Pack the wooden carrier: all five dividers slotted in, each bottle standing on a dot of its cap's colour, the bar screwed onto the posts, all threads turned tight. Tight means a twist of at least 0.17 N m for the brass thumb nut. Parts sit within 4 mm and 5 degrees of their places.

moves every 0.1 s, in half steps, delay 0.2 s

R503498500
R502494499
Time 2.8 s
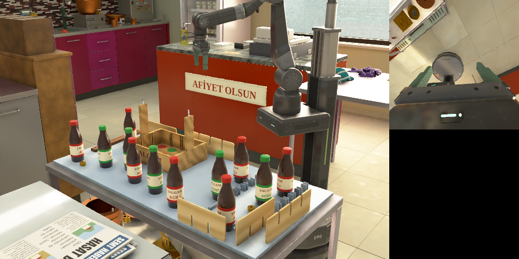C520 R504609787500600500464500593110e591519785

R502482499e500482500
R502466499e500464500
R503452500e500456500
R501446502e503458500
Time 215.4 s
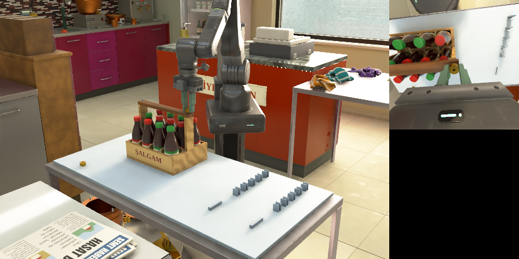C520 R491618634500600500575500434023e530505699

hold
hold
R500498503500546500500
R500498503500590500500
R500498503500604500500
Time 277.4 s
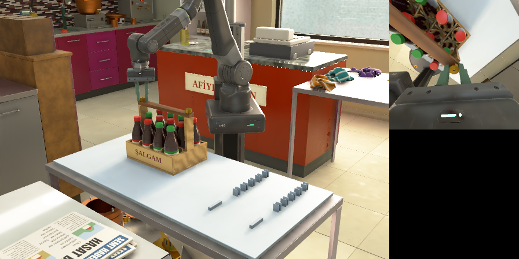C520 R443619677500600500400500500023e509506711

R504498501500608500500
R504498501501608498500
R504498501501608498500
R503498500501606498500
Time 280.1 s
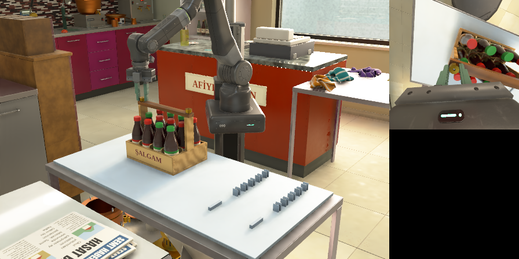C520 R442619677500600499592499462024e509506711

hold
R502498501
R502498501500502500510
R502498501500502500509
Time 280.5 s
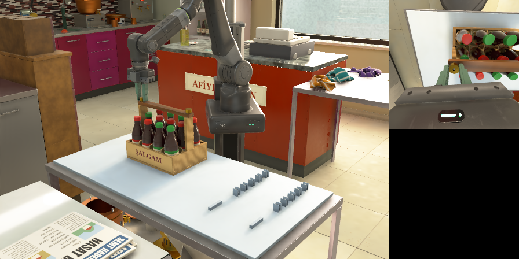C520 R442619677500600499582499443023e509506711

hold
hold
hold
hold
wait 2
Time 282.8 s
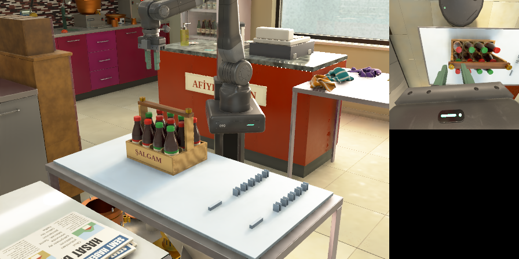C520 R454589686500600499582499442032e530497728

hold
hold
hold
hold
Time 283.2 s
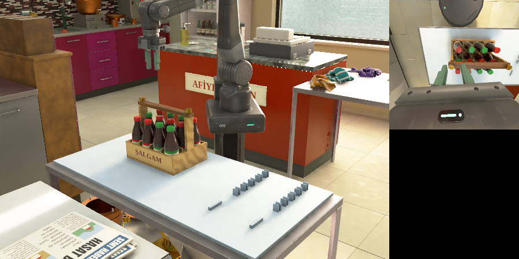C520 R454589686500600499582499442032e530497728

hold
hold
hold
hold
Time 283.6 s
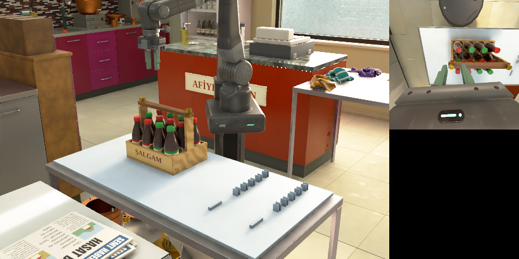C520 R454589686500600499582499442032e530497728

done
